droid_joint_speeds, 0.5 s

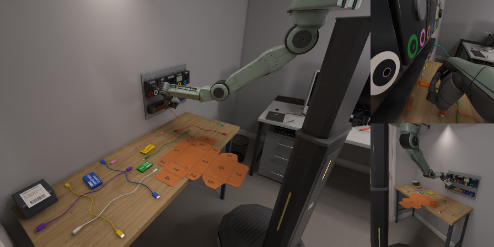R joints -34 45 46 -44 -83 121, 771 278 173, 44 11 -89, 24 -97 0, 0, tips 24 48 129, 26 62 131, 9 54 75, -14 52 67. Torso joints 763. Base. Camera -363 879 689, 74 -50 -45, -56 -83 0

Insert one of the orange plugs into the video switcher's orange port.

[0.01, 0.18, -0.36, -0.02, 0.13, 0.12, 1.00, 0.006, 0.025, -0.023, 0.008, -0.023, -0.024, 0.000, 0.000, 0.000, 0.000, 0.000, 0.000, 0.000, -0.001, 0.000, 0.000]
